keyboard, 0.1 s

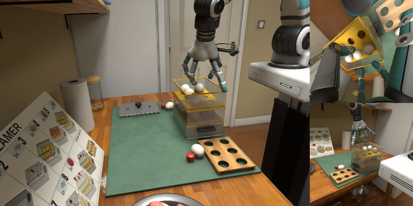R 162 205 730, 0 96 29, -98 6 -19, 60, tips 0 -38 146, 112 -36 129, 22 31 146, -22 31 147, -113 -37 129. Base. Camera 459, -2 38 92, 100 4 0

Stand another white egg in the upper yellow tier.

> a2 s9 e4 j1
